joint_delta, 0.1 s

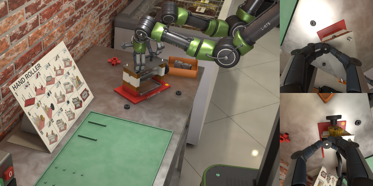R joints -16 17 92 -31 -85 -129, 601 -130 1008, -1 2 -100, -78 62 2, 15, tips 0 -18 144, 12 11 144, -12 18 146. L joints -12 30 73 32 -80 124, 659 45 1009, -1 2 -100, 37 -93 -2, 17, tips 0 18 144, 12 -18 146, -12 -15 146. Torso joints 762. Base. Camera 531 1581 1859, 6 -84 -54, -99 -12 7

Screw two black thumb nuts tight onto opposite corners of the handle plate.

R482565403397318800485t500518492i500492497m500483493 L516579364584326174484t500483493i500512496m500512496 B500500500
